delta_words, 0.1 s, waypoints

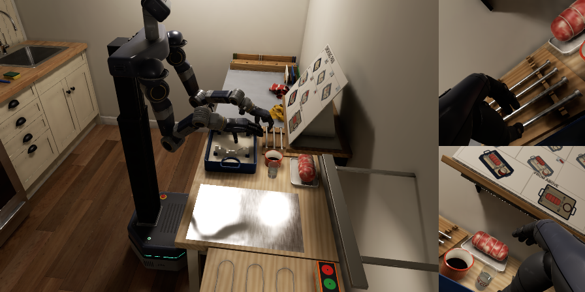R 132 739 1131, 49 85 17, 87 -49 -5, 96, tips 15 -12 123, 21 106 124, 4 106 125, -13 107 122, -28 104 102. L 255 882 1419, 25 97 -3, -96 26 13, 19, tips 15 -30 124, 23 -64 125, 6 -64 125, -10 -40 66, -21 -39 59. Base. Camera 961, 1 57 82, 100 -1 0

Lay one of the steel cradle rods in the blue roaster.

R right 0 tipaway 1t500500500 L right 10 down 35 tipaway 0 open 1t500500500i500501500m500500500r500500500l500500500 B500500500
